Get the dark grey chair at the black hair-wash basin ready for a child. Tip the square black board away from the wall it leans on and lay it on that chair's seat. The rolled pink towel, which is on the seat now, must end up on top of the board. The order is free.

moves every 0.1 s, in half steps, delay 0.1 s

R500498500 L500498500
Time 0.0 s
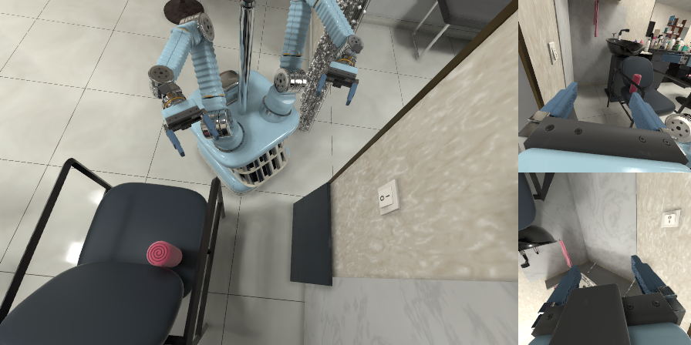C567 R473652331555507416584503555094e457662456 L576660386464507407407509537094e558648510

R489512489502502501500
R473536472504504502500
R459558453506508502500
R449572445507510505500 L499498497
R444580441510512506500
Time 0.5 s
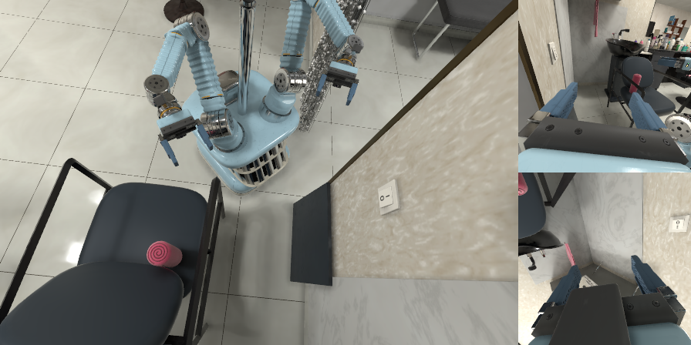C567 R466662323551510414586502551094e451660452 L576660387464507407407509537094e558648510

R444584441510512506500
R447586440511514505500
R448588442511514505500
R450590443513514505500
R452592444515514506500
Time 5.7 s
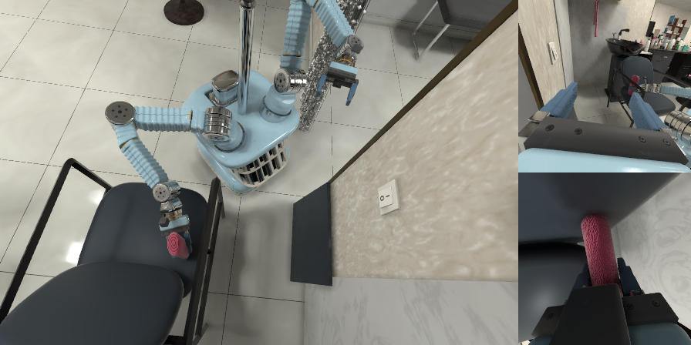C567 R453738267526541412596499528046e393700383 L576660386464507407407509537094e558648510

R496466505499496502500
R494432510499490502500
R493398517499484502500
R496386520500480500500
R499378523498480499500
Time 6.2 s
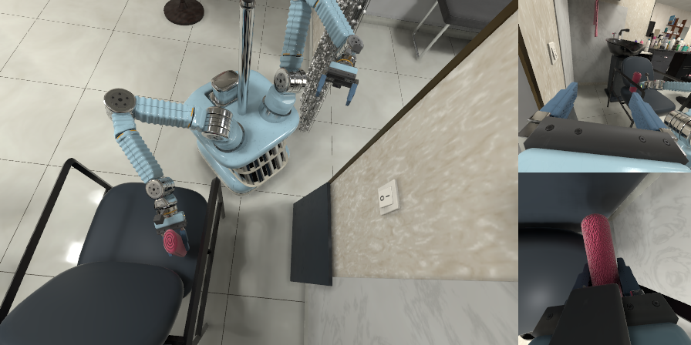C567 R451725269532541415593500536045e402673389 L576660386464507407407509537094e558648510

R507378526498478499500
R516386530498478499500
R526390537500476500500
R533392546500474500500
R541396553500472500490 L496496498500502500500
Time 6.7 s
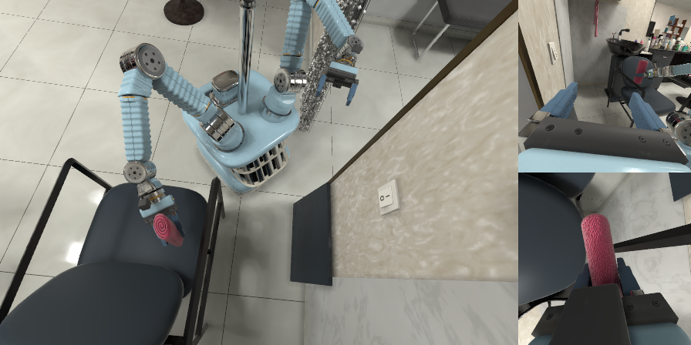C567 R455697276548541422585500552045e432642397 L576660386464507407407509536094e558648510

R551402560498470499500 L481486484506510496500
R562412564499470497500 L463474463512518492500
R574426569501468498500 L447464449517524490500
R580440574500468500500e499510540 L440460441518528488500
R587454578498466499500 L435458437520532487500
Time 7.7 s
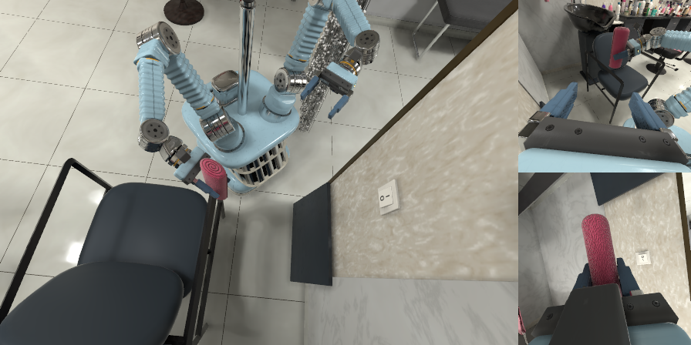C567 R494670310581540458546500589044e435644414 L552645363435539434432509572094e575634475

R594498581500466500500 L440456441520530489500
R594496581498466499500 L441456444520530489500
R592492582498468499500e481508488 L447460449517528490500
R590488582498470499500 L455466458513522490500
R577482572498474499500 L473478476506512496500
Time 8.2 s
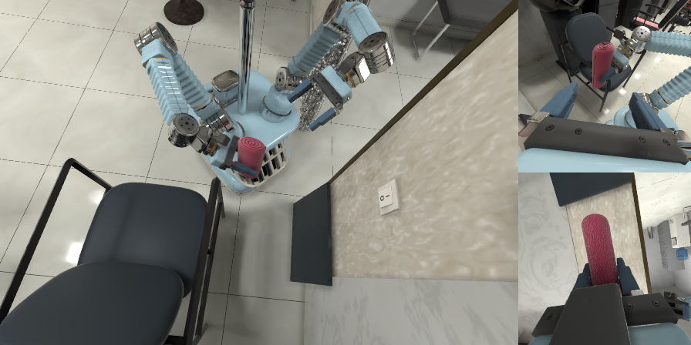C567 R518671330590541482520500598044e432645413 L537635348427556461453501588094e582634442

R560482559498478499500
R536486538
L501496503498500499500
hold
R497496501500500500500
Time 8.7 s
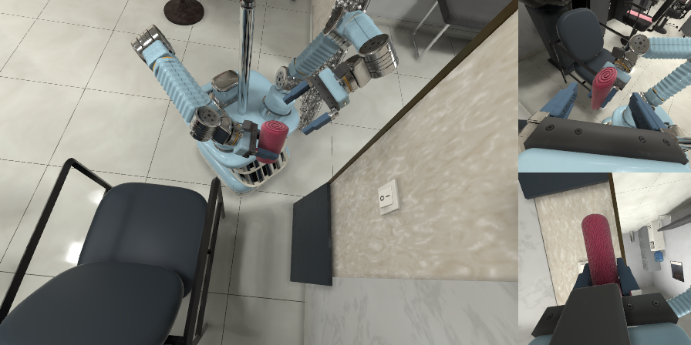C567 R529669340591541493508500600044e431645411 L535634346427558464456500590094e581635439

R499496502
hold
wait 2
L500494504
L500494506
hold
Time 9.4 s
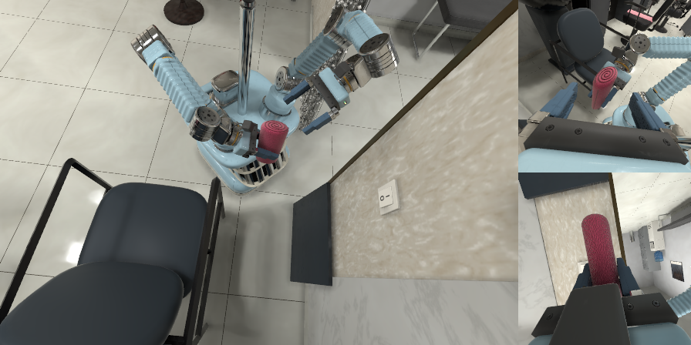C567 R529668340591541493507500600044e431645410 L535633346427558464456500590094e581635439

hold
hold
L483510493
L466524484
L454534479
L454534479
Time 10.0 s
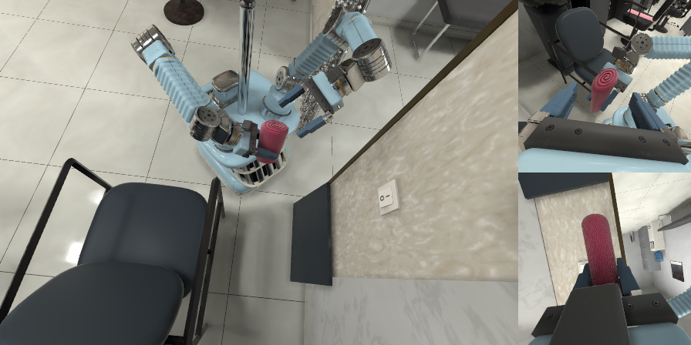C567 R529668340591541493508500600044e431645411 L529638343427558464456500590094e580635438

L454534479
L455534478
L458534481
L461530484500500500460
L476518490500500500460
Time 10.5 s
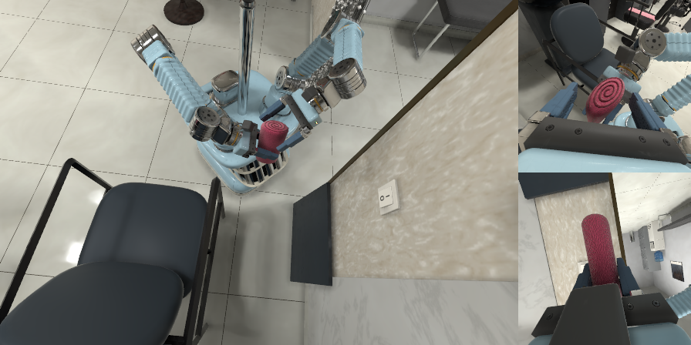C567 R529668340591541493508500600044e431645411 L518647338427558464456500590086e578635434

L488506497500500500460
L499498502499500502466
L501496503
hold
R499496502498498499496 L501496503
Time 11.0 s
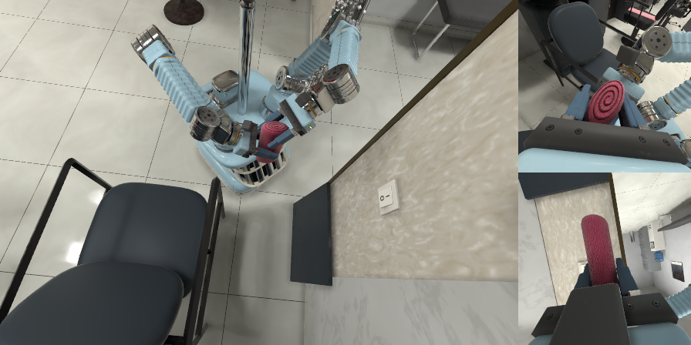C567 R529669340591541493508500600042e432645411 L517648337426557464456500590049e578635433

hold
R499496502501498498495
R498496504501500498500
hold
hold
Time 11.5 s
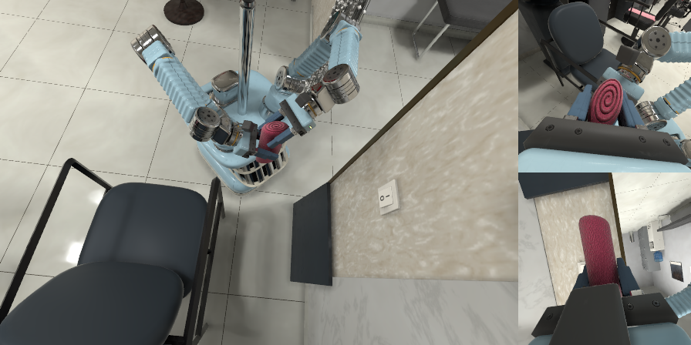C567 R529669340591541493507500600045e431645410 L517648337426557465456499590045e578635433

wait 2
R501496503500500500540
R501496503500500500540
R501496503500500500540
R499496502500500500528
hold
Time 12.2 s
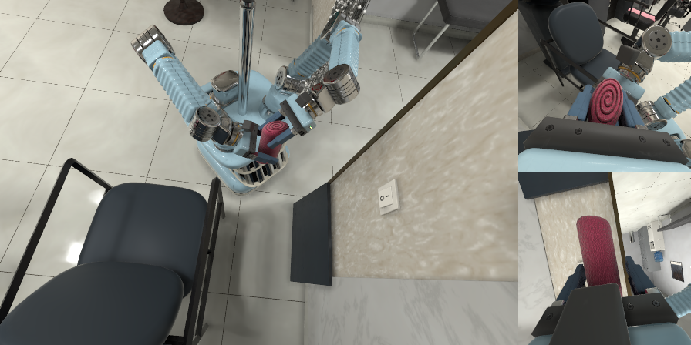C567 R529668340591541493507500600081e432645410 L517648337426557464456500590046e578635433

L505494504
L533492509500496500500
L568488514500492500500
L595484528500488500500
R502500501498500499500 L605482540501486498500
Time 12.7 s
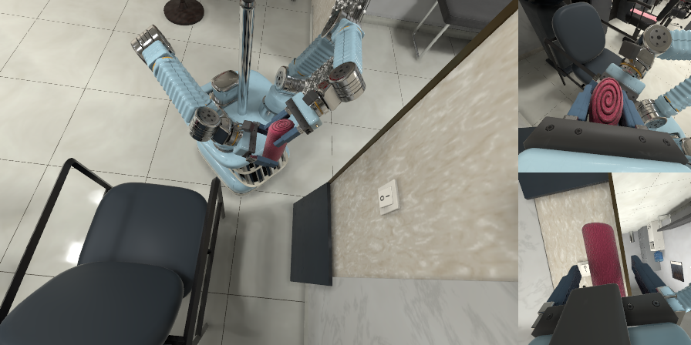C567 R529668340591541494507500600094e432645410 L526647339427557462453499588045e581635439

R511518494489496500500 L605480555501484498500
R524538484480490503500 L600480567500482500500
R535556473472486506500 L591480578500482500500
R541566467467484506460 L584478586500480500500
R547570463465484505460 L575480593501480498500
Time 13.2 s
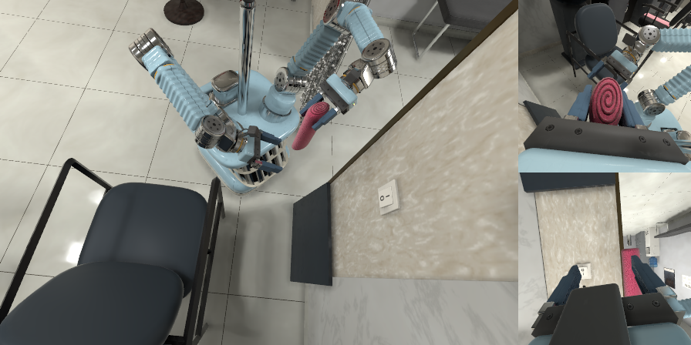C567 R534677335590542494500514599094e433642399 L551643354434557451440500580045e581633461

R550572462465484505460 L569480597501480498500
R550572462465484507463 L562480603501482498500
R550572462465484507500 L555480604500482500500
R554574462463482507500 L553480610500482500500
R554572462465482507500 L549480608503482499500
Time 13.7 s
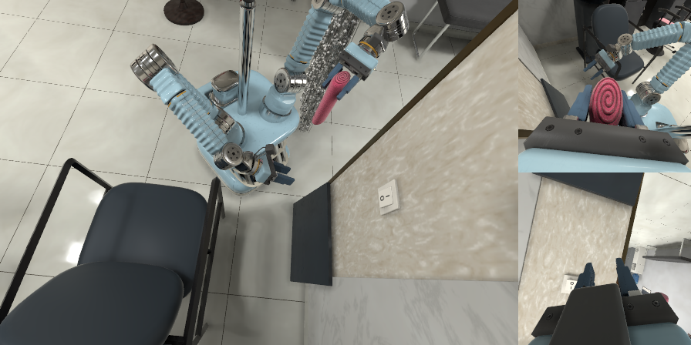C567 R547696325589546495484542589040e444637377 L568638379443557440427500569045e571635484

R554572462465482507500 L544480610503482499500
R555572460465482507500 L540480609501480498500
R557574461465482505500 L534484598500484500500
R557574461465482505500 L526486580500488500500
R558574459465482505500 L515490547502492501500
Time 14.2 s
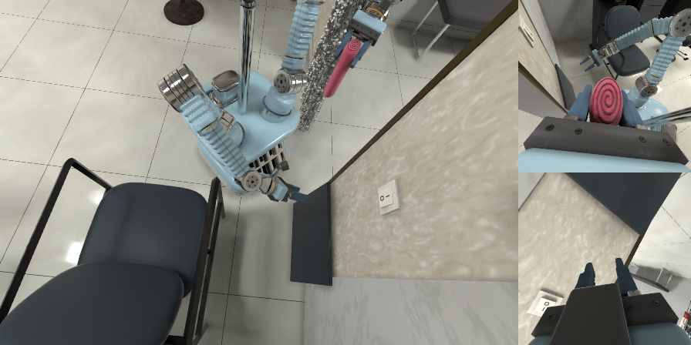C567 R561716315587550495467565568040e468636359 L578634404453557432418500557045e561641499

R560574459465482507500 L504494521
R560578459465482507500
R561578460465482505500
R561578460467482506500
R561580462467482506500 L497496501500502500490
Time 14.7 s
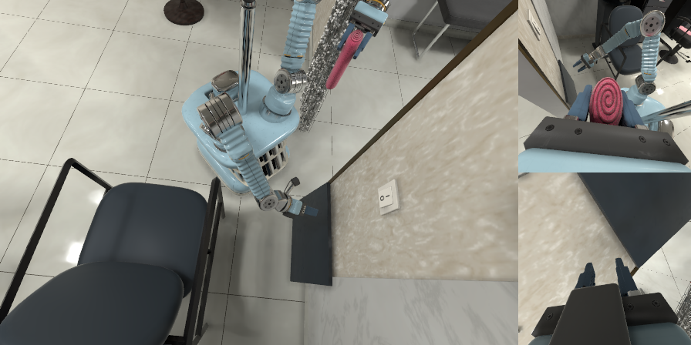C567 R576736305584554494453578540040e493644345 L580634409455557431416499554045e560641499

R560582464465482505500
R559582466465482505500e589564467
R551572469470484505500e579560476
R540556475476488505500
R521530485
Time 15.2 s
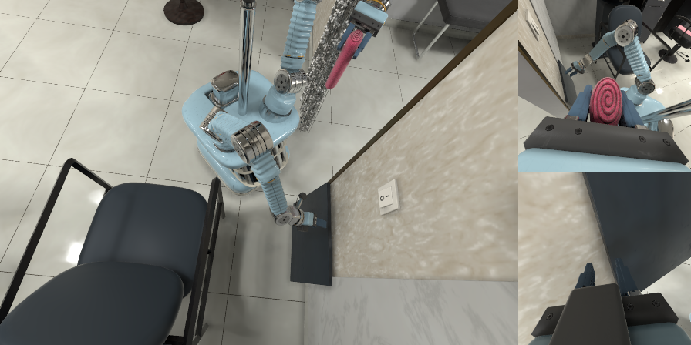C567 R590756297582557492444582510040e512659337 L580634408455557432416499555045e560641499

R509508495496498500500
R501496498
hold
L500498500
R509506499
R527522498
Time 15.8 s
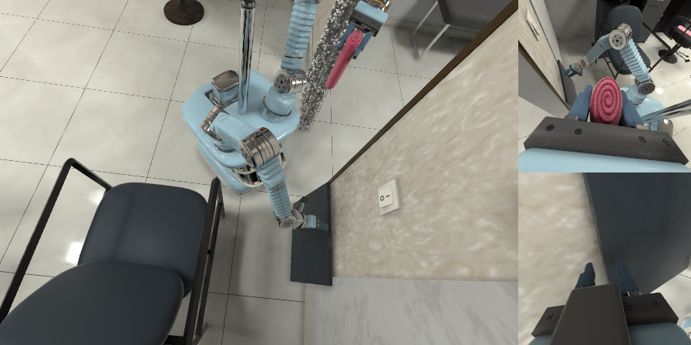C567 R592759296581558492443582506040e514661336 L580634408455557432416499555045e560641499

R536536497
R529538497
R518534499 L497496501
R507528499
R500520500
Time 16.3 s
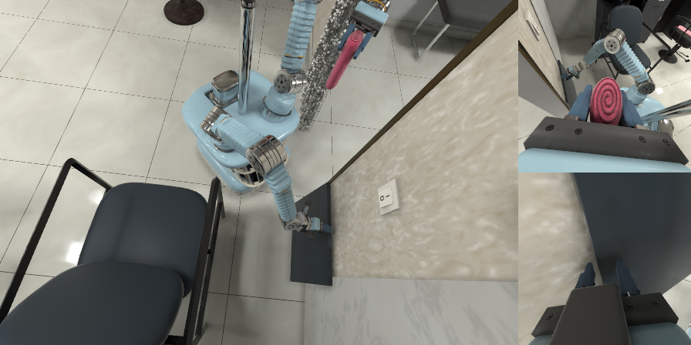C567 R599768295581558492443582506040e521669334 L580634408455557432416499555045e560641499

hold
R497510501
hold
hold
R491508501500500506500
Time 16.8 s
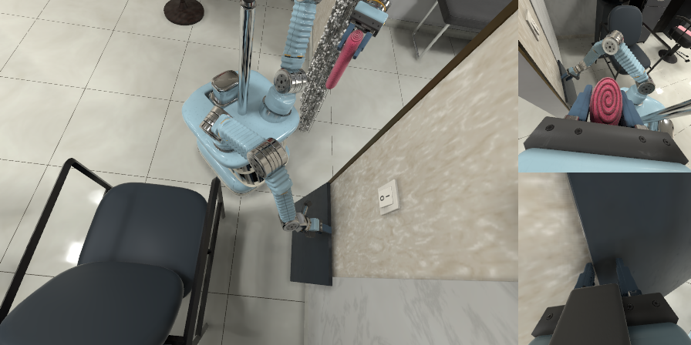C567 R599769295583556492444583505041e521670333 L580634409455557432416499555045e560641499

R482508501501500509500
R464504503501500513500
R448502505503500520500
R435502506503500525500
R426502507501500529500
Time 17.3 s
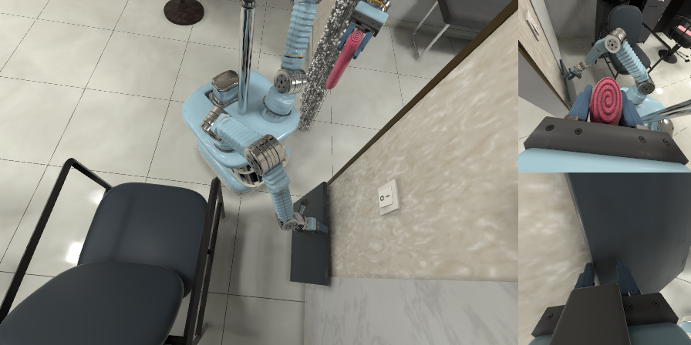C567 R591768296577563493437577506042e517664335 L580634408455557432416499555045e560641499

R419504508503500529500
R419504508502500531500
R423506508503502529500
R432506507502502527500
R453498505501500524500
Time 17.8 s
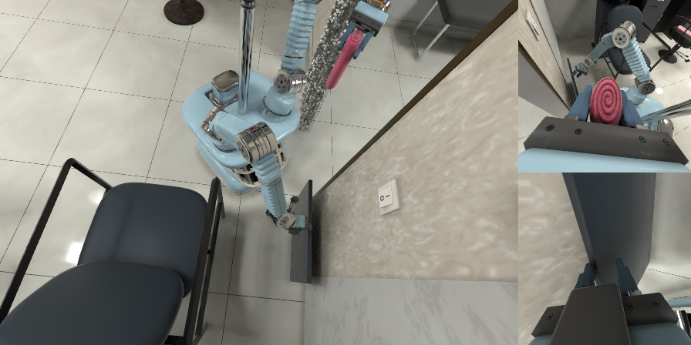C567 R574767297563577494423564507041e511657338 L580634408455557432416499555045e560641499

R475488503501500524500
R502486501503500525500
R515488500502502527500
R514502497498502532500
R510508496492502536500
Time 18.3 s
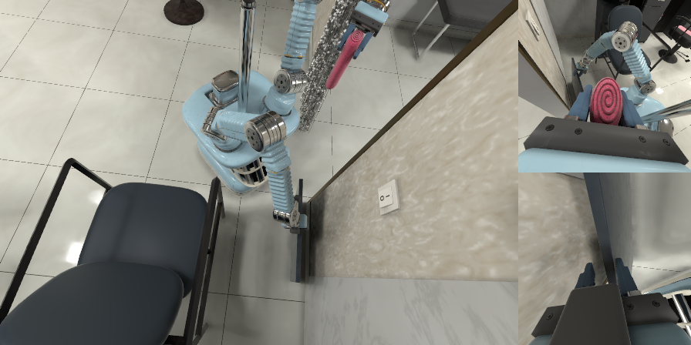C567 R572766297543590495410544509040e522655350 L580634408455557432416499555045e560641499

R502512494489504539500
R502512494489504539500
R502512496490504535500
R502510496491504527500
R501504498494502515500
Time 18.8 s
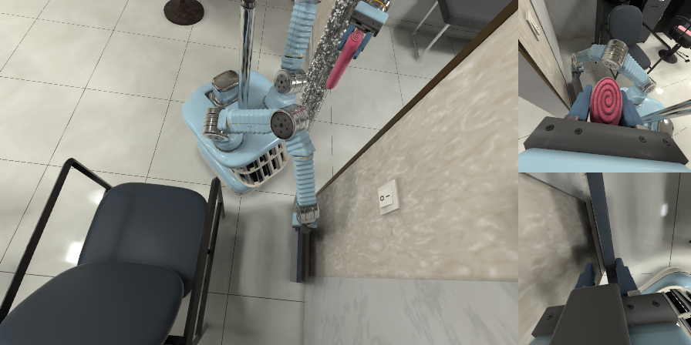C567 R573769296513598487402515509040e541664364 L580634408455557432416499555045e560641499

R501502498498500506460
hold
R500502500
hold
R497498501e505504504
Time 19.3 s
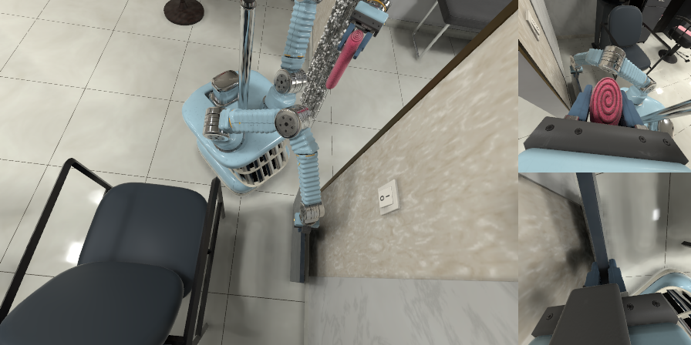C567 R573769296511598486401512509018e542665365 L580634409455557432416499555045e560641499

hold
R499498502
hold
hold
Re488492487
Re470480466
